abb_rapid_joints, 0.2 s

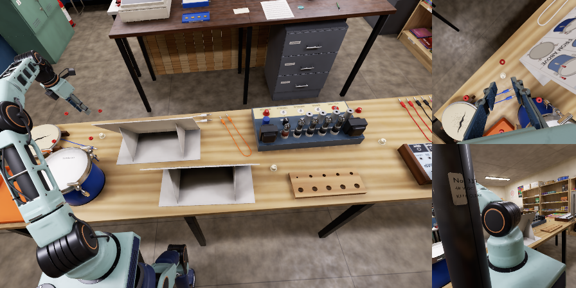R joints -28 48 -14 55 4 72 47, 660 210 221, 13 -8 -99, -49 -87 1, 40. Torso joints 392. Base. Camera -107 -418 945, 57 2 -82, -5 -100 -6
MoveAbsJ [-27.9,48.4,-13.9,55.3,3.9,71.8,47.2], vmax, fine, tool0;
g_MoveTo 40.3;
Set_torso [392.4];
Set_base [0.0,0.0,0.0];

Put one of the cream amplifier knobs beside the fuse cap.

MoveAbsJ [-28.4,51.5,-13.4,58.7,4.3,65.0,48.1], vmax, fine, tool0;
Set_base [-0.1,-0.1,0.0];
